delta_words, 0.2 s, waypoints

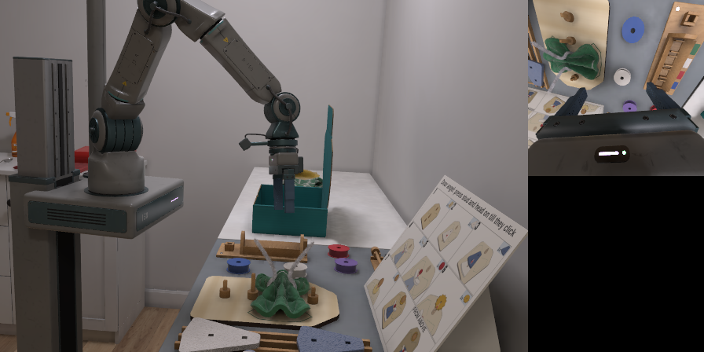R 58 292 1191, 6 98 -18, -16 19 97, 110. Base. Camera 454, 1 18 98, 100 -4 0

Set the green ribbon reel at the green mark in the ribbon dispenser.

R right 32 down 1 away 24 tipaway 6 ccw 1 tipright 7 B500500500
